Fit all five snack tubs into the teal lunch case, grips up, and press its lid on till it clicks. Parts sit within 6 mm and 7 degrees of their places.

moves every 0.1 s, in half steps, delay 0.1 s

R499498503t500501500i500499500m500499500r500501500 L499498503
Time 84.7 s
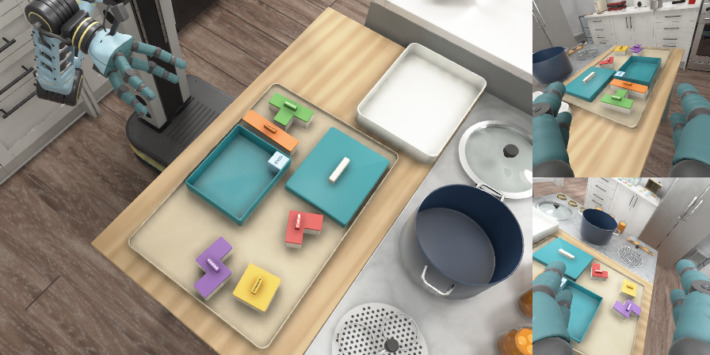C563 R454662383583536458473459413112t519434631i519566631m481566631r481434631e381711423 L515702494491527404402515514112t519566631i519434631m481434631r481566631e480724600

Rt500512500i500488500m500488500r500512500 L499500503
R499500503
Rt500511500i500489500m500489500r500511500
Rt500510499i500490499m500490499r500510499
Rt500511500i500490500m500490500r500510500
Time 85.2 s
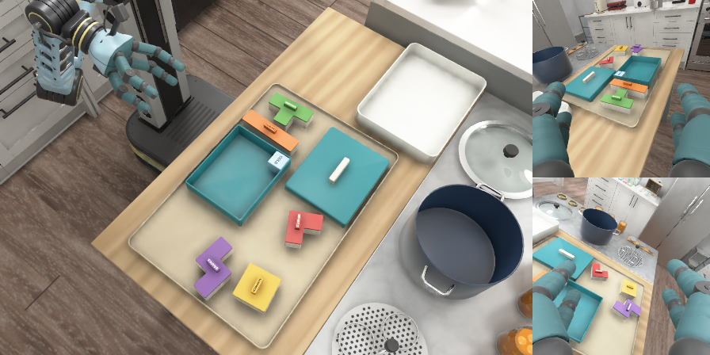C563 R454662382583536458473459413095t519445631i519556632m481556632r481444632e381711423 L515702494491527404402515514112t519566631i519434631m481434631r481566631e480724600

Rt500511500i500489500m500489500r500511500
Rt500512500i500489500m500489500r500511500
Rt500512500i500489500m500489500r500511500
Rt500512500i500489500m500489500r500511500
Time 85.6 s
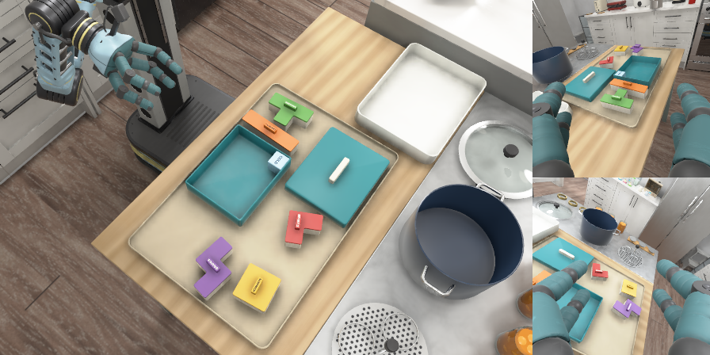C563 R454662383583536458473459413068t519459631i519543631m481543631r481457631e381711423 L515702494491527404402515514112t519566631i519434631m481434631r481566631e480724600

Rt500505500i500489500m500489500r500511500
Rt500505500i500495500m500495500r500505500
Ri500495500m500495500r500505500
Rt500505499i500495499m500495499r500505499
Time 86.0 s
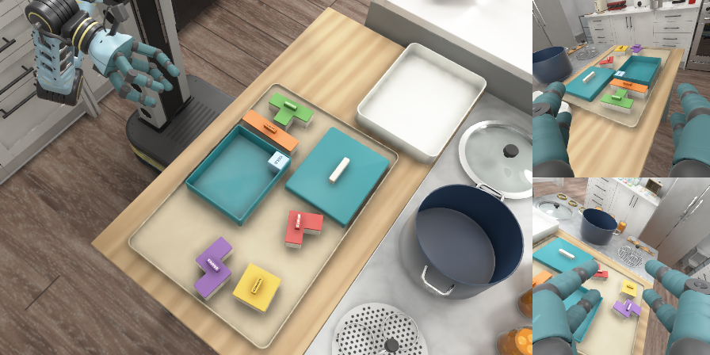C563 R454662383583536458473459413046t519469631i519532632m481532632r481468632e381711423 L515702494491527404402515514112t519566631i519434631m481434631r481566631e480724601

Rt500509498i500488497m500488497r500512497
Rt500499500i500499500m500499500r500501500
Rt500497500
Ri500504501m500504501r500496501
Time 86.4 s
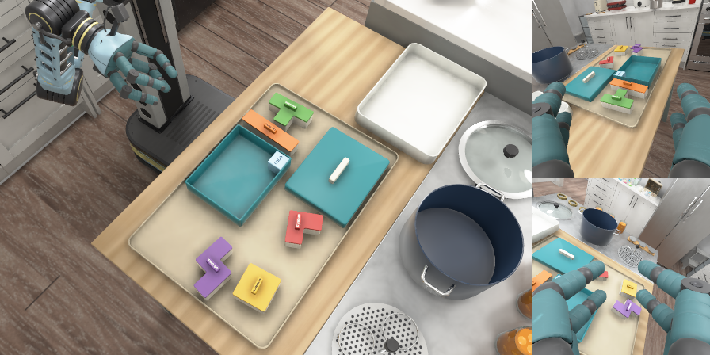C563 R454662383583536458473459413032t519476630i519524630m481524630r481476630e381711423 L515702494491527404402515514112t519566631i519434631m481434631r481566631e480724600

hold
hold
Rt500500501
hold
hold
R498498505
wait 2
R497498503
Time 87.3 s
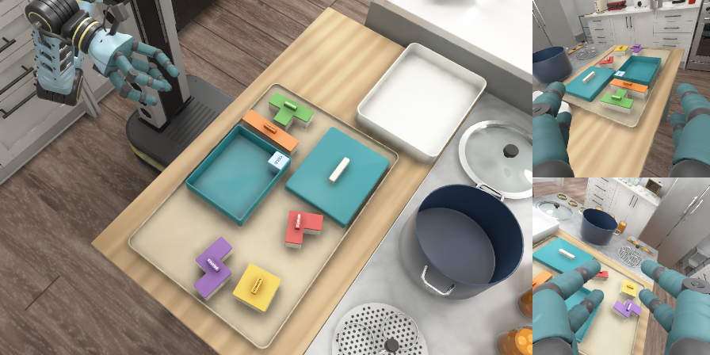C563 R454662383583536458473459413041t519471631i519528631m481528631r481472631e381711423 L515702494491527404402515514112t519566631i519434631m481434631r481566631e480724600

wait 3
R503496497496500500500
R508494482488502503500
R518488460474504506500e509492490
R529484434457506511500e515490483
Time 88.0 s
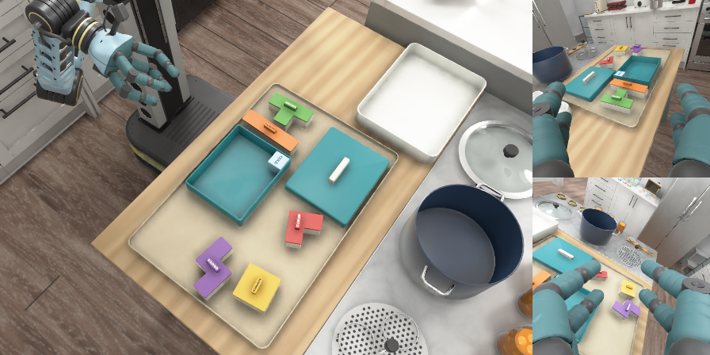C563 R454662382583536457474458413041t519471631i519528631m481528631r481472631e381711422 L515702494491527404402515514112t519566631i519434631m481434631r481566631e480724600

R541480411439510519500e521486478
R550476391419514529500e522482476
R556472375399518544500e525476472
R561470366379520563500e528470469
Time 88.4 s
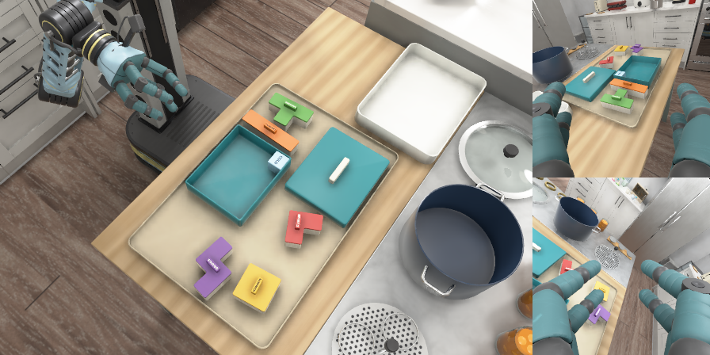C563 R460659369578529445475434429041t519471631i519528631m481528631r481472631e383708419 L515702494491527404402515513112t519566631i519434631m481434631r481566631e480724600

R565468365360522584500e529466466
R572466375342524609500e529462466
R582466395324526634500e527458467
R596470423308528658500e524454469
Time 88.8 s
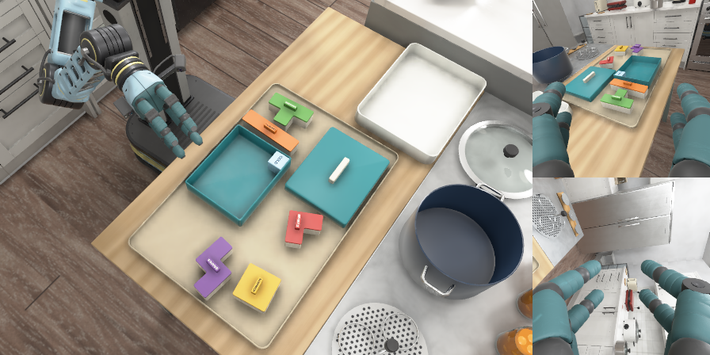C563 R469654347563511423505401490041t519471632i519528631m481528631r481472631e387703414 L515702494491527404402515513112t519566631i519434631m481434631r481566631e480724601

R611488454295526680500e520452470
R626520485288526698500e515452472
R632558510281520708500
R634594535282510705500
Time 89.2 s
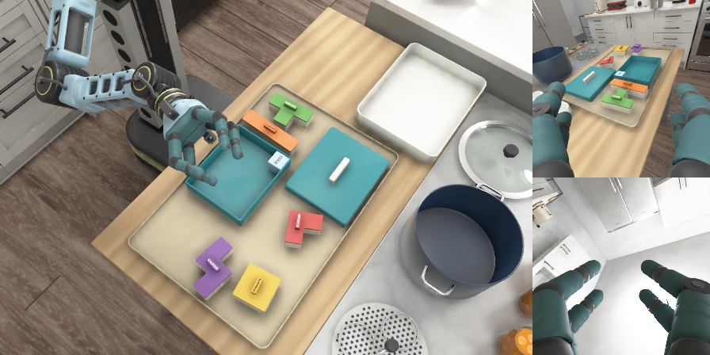C563 R485650337557477421575474561041t519471632i519528631m481528631r481472631e391696409 L515702494491527404402515513112t519566631i519434631m481434631r481566631e480724601

R624626553291490695500
R598662553311474687500
R552694532335466681500e497440482
R496718495357466676500e496442484
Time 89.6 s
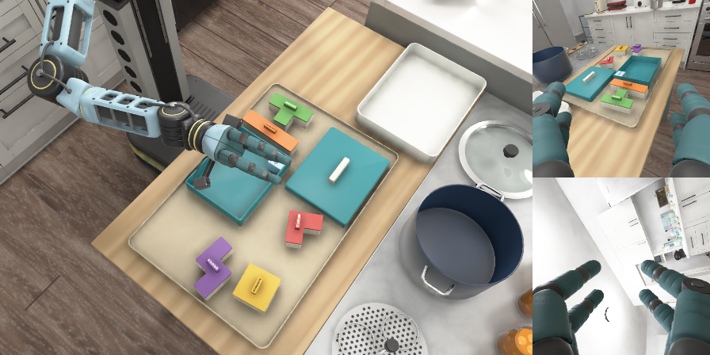C563 R504662342581474447543588522041t519471632i519528631m481528631r481472631e392687405 L515702494491527404402515513112t519566631i519434631m481434631r481566631e480724601

R436722455378470670500e495448487
R389706425399478659500
R357672410419484644500
R348632409437492626500
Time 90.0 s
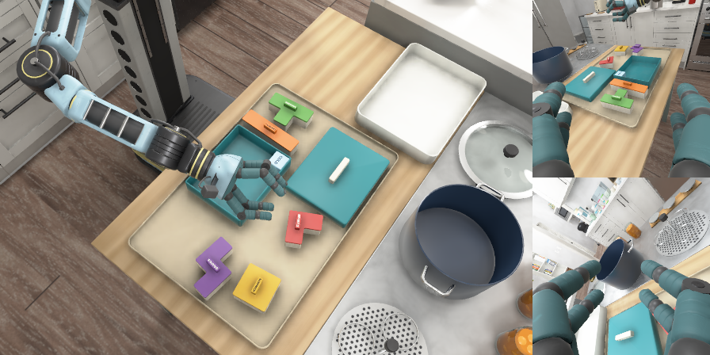C563 R503700341588531465453568444041t519471632i519528631m481528631r481472631e391679403 L515702494491527404402515514112t519566631i519434631m481434631r481566631e480724601

R356594419454496603500e495476498
R381562437468500578500e498478496
R418534458480500552500
R455516480
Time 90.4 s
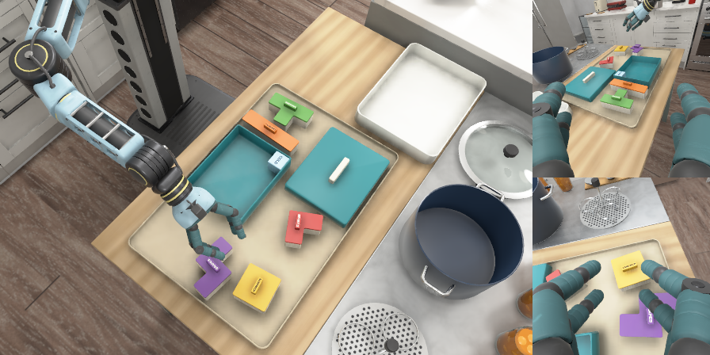C563 R480719327560565453431512429041t519471632i519528631m481528631r481472631e389675403 L514702494491527404402515514112t519566631i519434631m481434631r481566631e480724601

hold
hold
hold
hold
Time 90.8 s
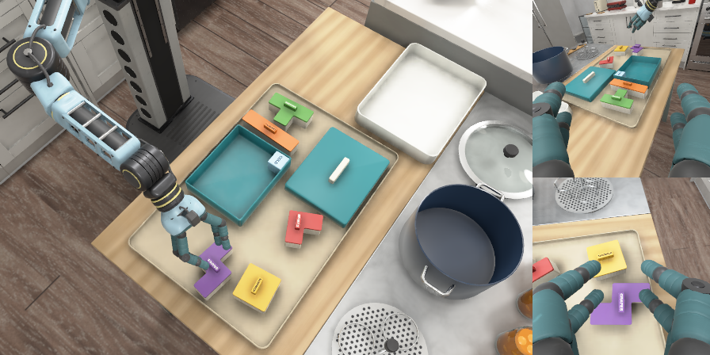C563 R474722324552569450430500428041t519471632i519528631m481528631r481472631e389674402 L514702494491527404402515514112t519566631i519434631m481434631r481566631e480724601

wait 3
R502496504
hold
hold
R500508504
R499522503
R499542503498500501500
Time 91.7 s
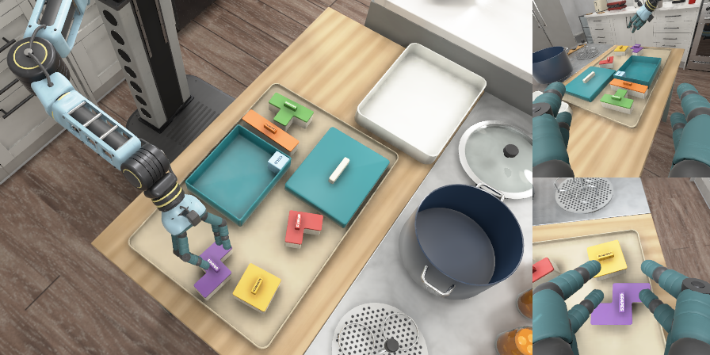C563 R475722324552569450430500428041t519471632i519528631m481528631r481472631e389674402 L514702494491527404402515514112t519566631i519434631m481434631r481566631e480724601

R499560503
R501570502
R499574503
R499564503
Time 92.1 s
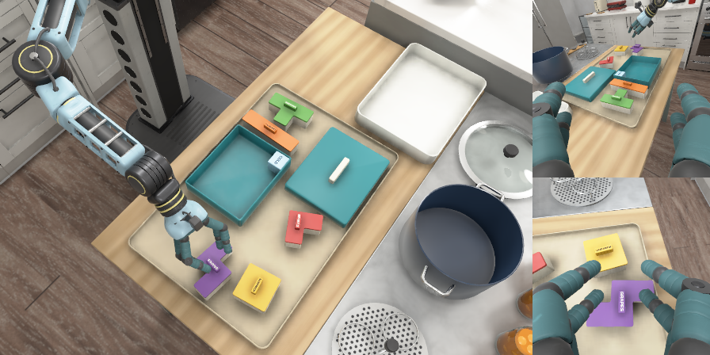C563 R475730324552569450430500428041t519471632i519528631m481528631r481472631e390676403 L514702494491527404402515514112t519566631i519434631m481434631r481566631e480724601

R499550503
R499530503
R500514504
hold
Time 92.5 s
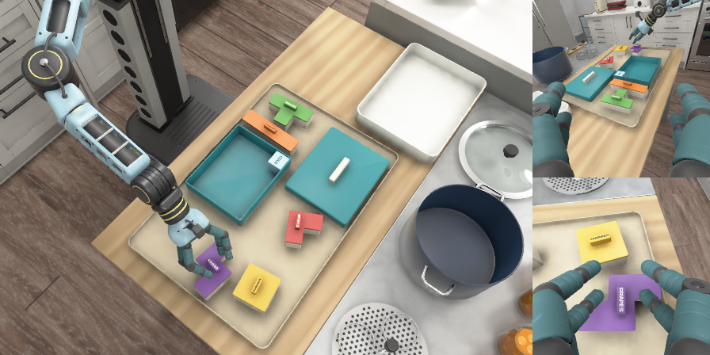C563 R475739324552569450430500428041t519471632i519528631m481528631r481472631e393680403 L514702494491527404402515514112t519566631i519434631m481434631r481566631e480724601

hold
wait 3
R498498501
hold
hold
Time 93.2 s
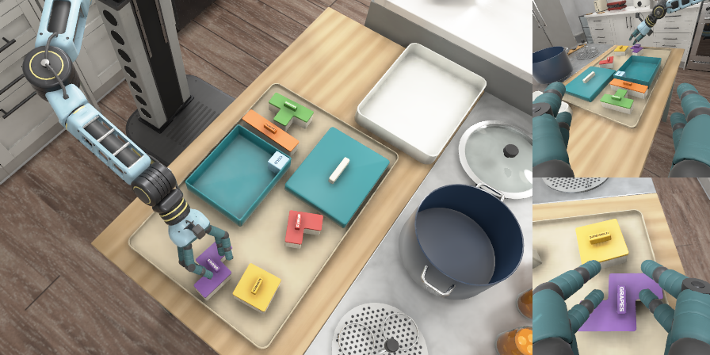C563 R475740324552569450430500428041t519471632i519528631m481528631r481472631e393680403 L514702494491527404402515514112t519566631i519434631m481434631r481566631e480724601

hold
R499502503500502500500t500506500i500495500m500495500r500505500
R497508503
R498516505t500506500i500495500m500495500r500505500
R498524505t500506500i500495500m500495500r500505500
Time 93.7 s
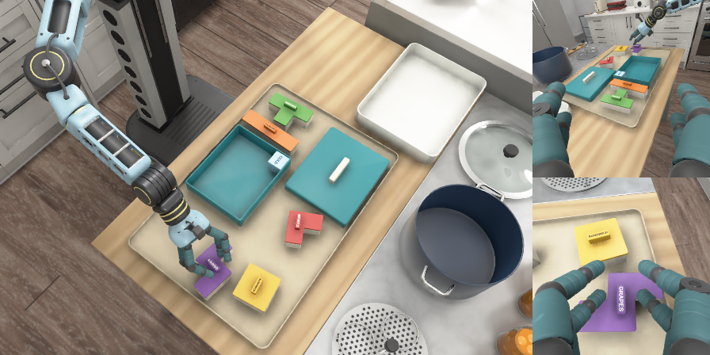C563 R475740324551569449430500429032t519476632i519525631m481525631r481475631e393680403 L514702494491527404402515514112t519566631i519434631m481434631r481566631e480724601

R498526505t500506500i500495500m500495500r500505500
R499526503t500506500i500495500m500495500r500505500
R499522503t500506500i500495500m500495500r500505500
R501516502t500506500i500495500m500495500r500505500
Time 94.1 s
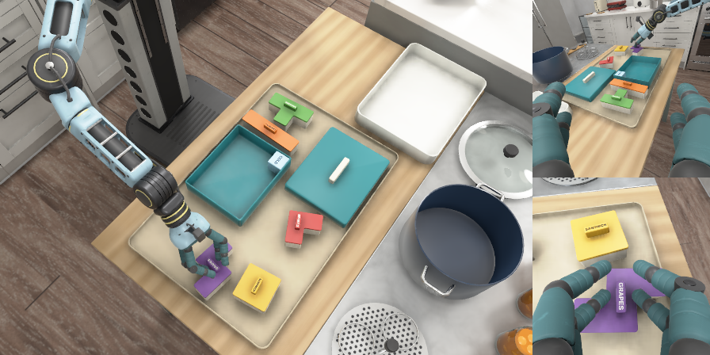C563 R474745324551569449430500429020t519483632i519519631m481519631r481481631e394681403 L514702494491527404402515514112t519566631i519434631m481434631r481566631e480724601

Rt500506500i500495500m500495500r500505500
Rt500506499i500495500m500495500r500505500
R499500503t500506499i500495500m500495500r500505500
Rt500506500i500495500m500495500r500505500
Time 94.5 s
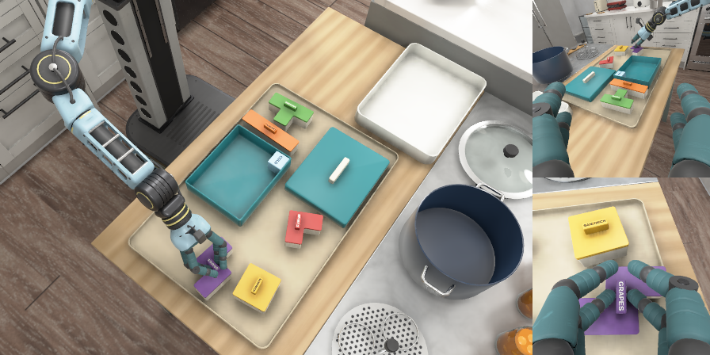C563 R474746324551569449430500429007t519490631i519514631m481514631r481486631e395682403 L514702494491527404402515514112t519566631i519434631m481434631r481566631e480724601

Ri500495500m500495500r500501500
Rt500503500i500495500m500500499r500499500
Ri500495500m500500499r500500499
Ri500495500
R499498503t500505498i500493497m500491497r500509497
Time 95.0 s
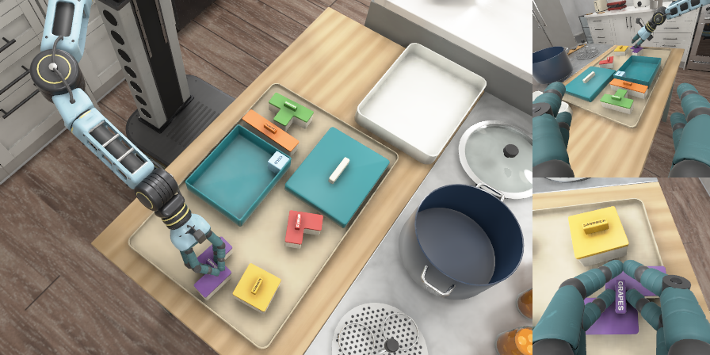C563 R474747324551569449430500429000t519495631i519509632m481513631r481486631e395683403 L514702494491527404402515514112t519566631i519434631m481434631r481566631e480724601

R499492503t500504498i500496497m500493498r500506498
R499482503i500496497
R499464503
R500444504m500494498
R501426508
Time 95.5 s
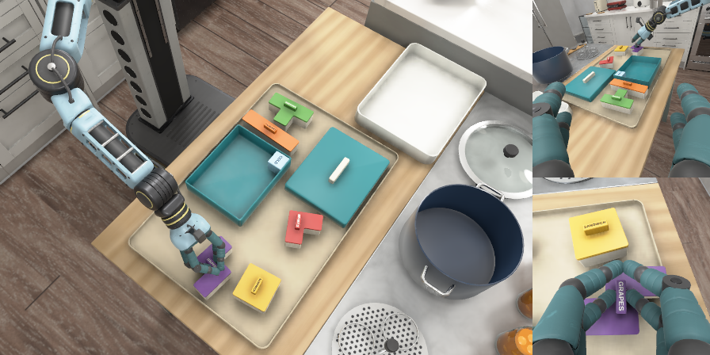C563 R474746324551569449430500429000t519496631i519508631m481512631r481487631e394682403 L515702494491527404402515514112t519566631i519434631m481434631r481566631e480724601

R506416519
R513420538500498500500i500496498
R525430561500496500500t500502499
R537450589500494500500
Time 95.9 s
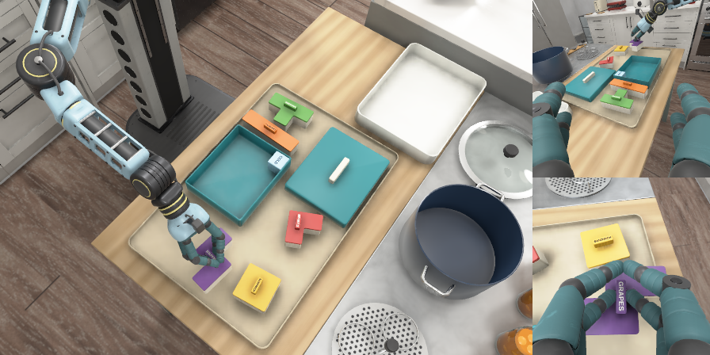C563 R475734326551569449430500429000t519496631i519509631m481512631r481487631e390677403 L514702494491527404402515514112t519566631i519434631m481434631r481566631e480724601

R546466611500492500500
R552480626500492500500
R556490635500490500500
R557496637500490500500
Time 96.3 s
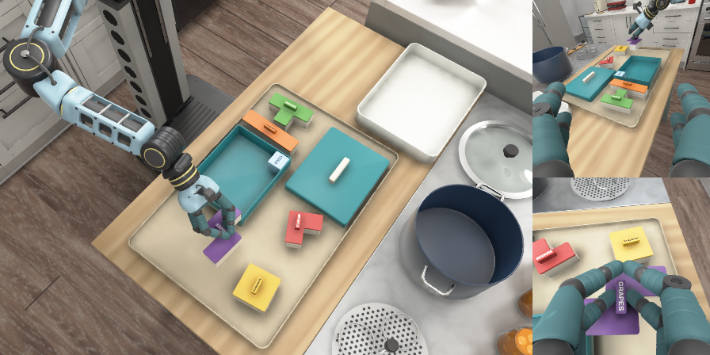C563 R481727341553569451432499427000t519496631i519509631m481512631r481487631e386675403 L514702494491527404402515514112t519566631i519434631m481434631r481566631e480724601

R557498639500490500500
R556500639502490499500e518504497
R555500637502490499500i500497498
R554502636
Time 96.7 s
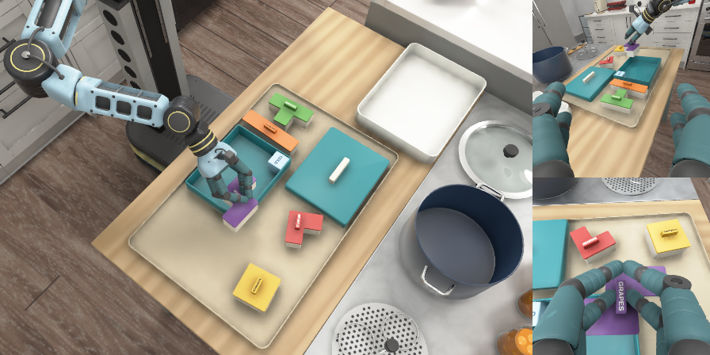C563 R490727362555569453436499423000t519496631i519509631m481512631r481487631e386676403 L515702494491527404402515514112t519566631i519434631m481434631r481566631e480724601

R554506629500492500500t500502499
R546512611500492500500i500496499
R537518589
R523520560
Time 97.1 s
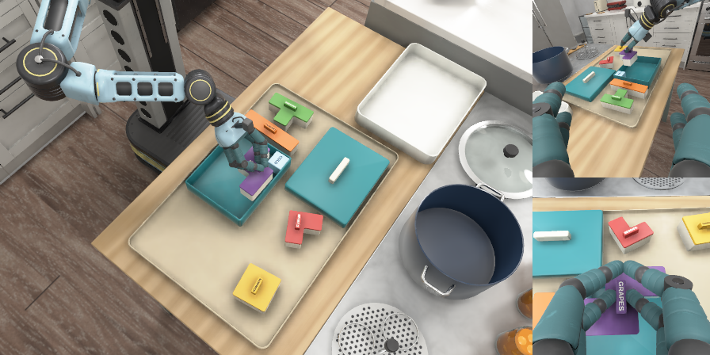C563 R499728382557569456439499421000t519496631i519509630m481512631r481487631e392678403 L515702494491527404402515514112t519566631i519434631m481434631r481566631e480724601

R513520538
R506514519500498500500
R501510508
hold
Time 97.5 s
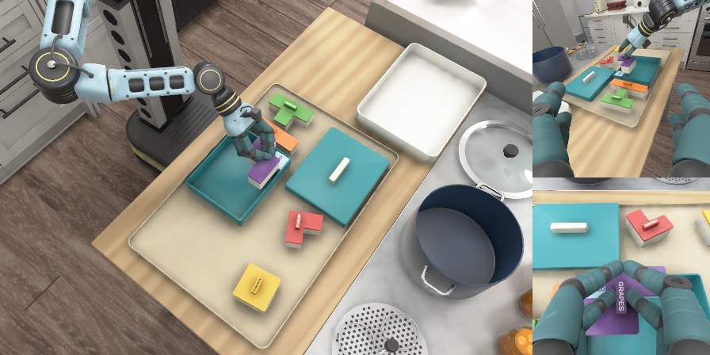C563 R502731389558569457440499420000t519496631i519509631m481512631r481487631e395681403 L515702494491527404402515514112t519566631i519434631m481434631r481566631e480724601

hold
hold
hold
R496500502
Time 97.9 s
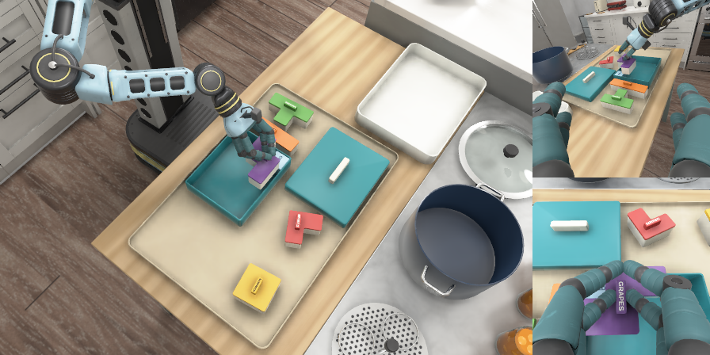C563 R502732389558569457441499419000t519496631i519509631m481512631r481487631e395681403 L515702494491527404402515514112t519566631i519434631m481434631r481566631e480724601

R496504500500502500500
R494510500
R496514502
R496518502
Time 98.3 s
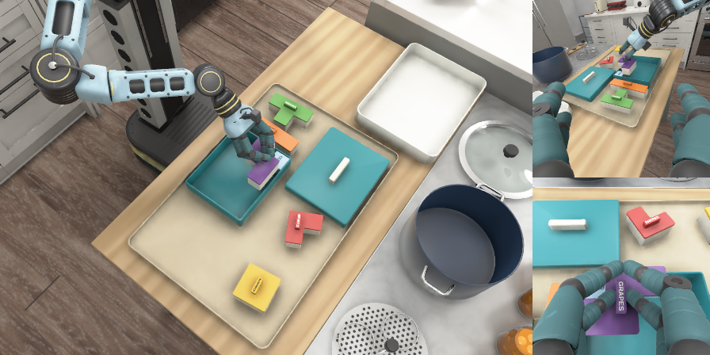C563 R501733389557570457440499420000t519496631i519509631m481512631r481487631e395681403 L515702494491527404402515514112t519566631i519434631m481434631r481566631e480724601

R499520503i500497498
R499524503
R501526502
R501530502
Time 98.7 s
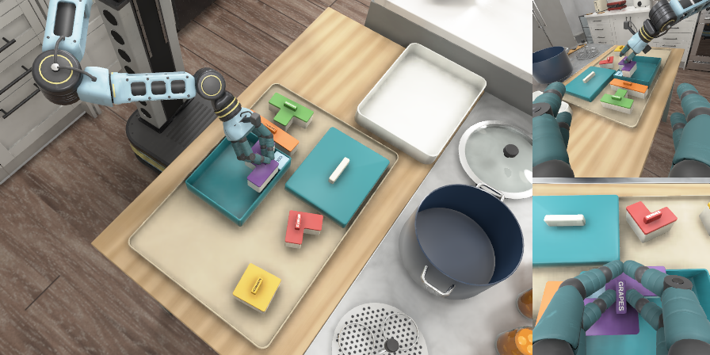C563 R501737389557570456440499420000t519496631i519509630m481512631r481487631e395683403 L515702494491527404402515514112t519566631i519434631m481434631r481566631e480724601

R501534502
R501534502
R501532502
R501524502
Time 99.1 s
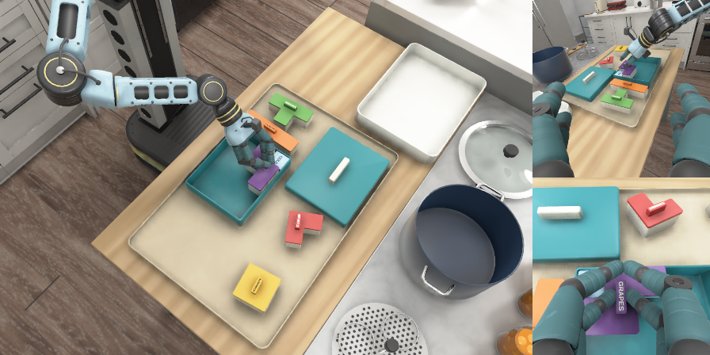C563 R502742389557570456440499420000t519496630i519509630m481512631r481487631e396685404 L515702494491527404402515514112t519566631i519434631m481434631r481566631e480724601

R499516503
R499510503
hold
hold
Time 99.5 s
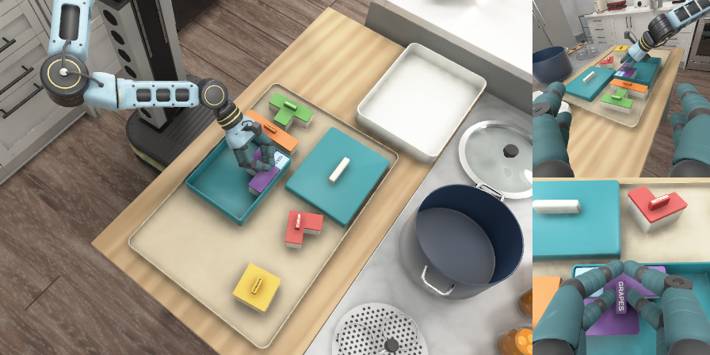C563 R502745389557569457440499420000t519496630i519509630m481512631r481487631e397686404 L515702494491527404402515514112t519566631i519434631m481434631r481566631e480724601

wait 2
Rt500499500i500499500m500496499r500504499
R499496503t500489501i500507501m500504500r500496500
Rt500479501i500517501m500513500r500487500
Rt500477500i500520501m500516500r500485500
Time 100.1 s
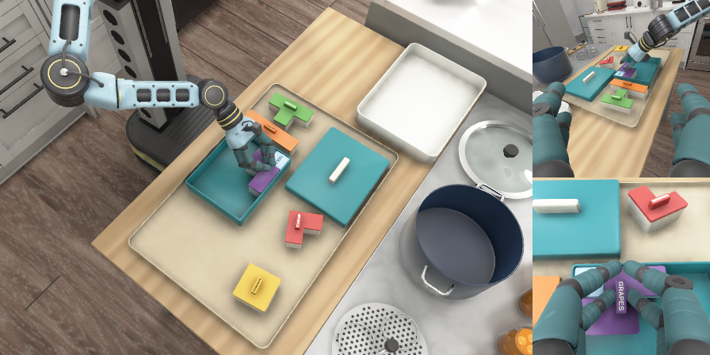C563 R502745389557570456440499420005t519490631i519512631m481514631r481486631e397686404 L515702494491527404402515514112t519566631i519434631m481434631r481566631e480724601

Ri500515500
Rr500493500
Rt500498500
Ri500501500
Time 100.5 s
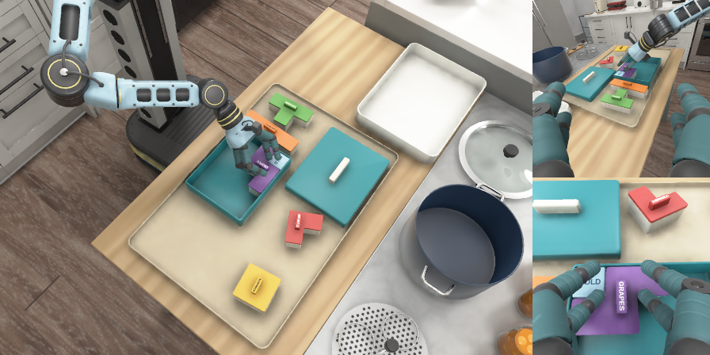C563 R502745389557570456440499420042t519471631i519529631m481528631r481472631e397686404 L515702494491527404402515514112t519566631i519434631m481434631r481566631e480724601

Rt500501500
Ri500499500
R498496501
R498490501
R499478503
R500462506
R501450519
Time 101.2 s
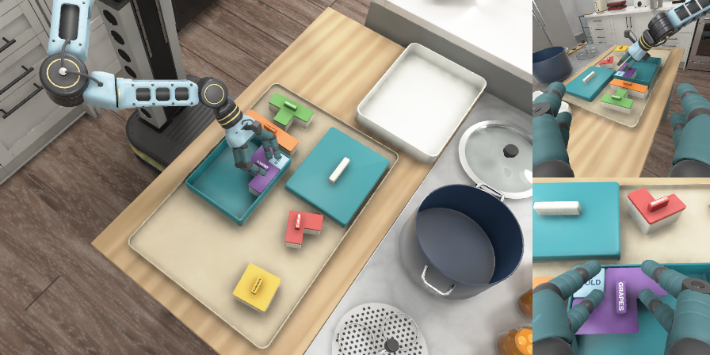C563 R502744389557570456440499420041t519471631i519529631m481528631r481472631e397686404 L515702494491527404402515514112t519566631i519434631m481434631r481566631e480724601

R506444541
R511454569503502501500
R515470600503502503500e539506501
R520490617504502505500e556516505
